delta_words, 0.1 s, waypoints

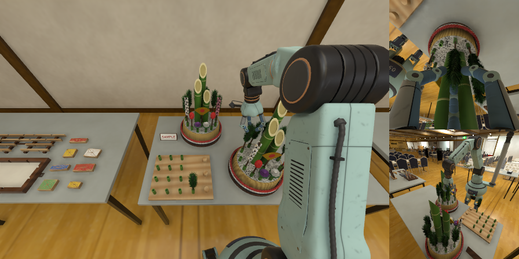R 273 511 485, 22 96 -16, 87 -12 47, 34, tips 0 -25 146, 21 12 146, -22 12 146. Base. Camera 817, 0 73 68, 100 0 0

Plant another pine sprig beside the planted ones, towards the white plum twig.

R down 8 tipaway 0 close 16t500507497i491496496m510494496 B500500500
